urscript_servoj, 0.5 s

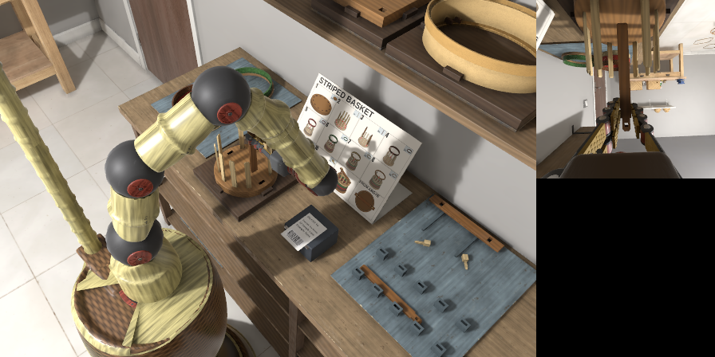R joints 25 14 33 106 69 90 26, 492 74 259, 10 98 -17, -100 10 0, 21. Torso joints 205. Base. Camera -149 -652 1223, 44 47 -77, 70 -71 -3
servoj([0.4287, 0.2448, 0.5705, 1.8445, 1.1991, 1.5650, 0.4471])
rq_move(214)
set_torso([0.205])
set_base([0.000, 0.000, 0.0000])

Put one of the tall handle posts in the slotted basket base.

servoj([0.1798, 0.2094, 0.6002, 1.8981, 1.4290, 1.4448, 0.4292])
rq_move(255)
set_base([0.000, 0.000, 0.0001])
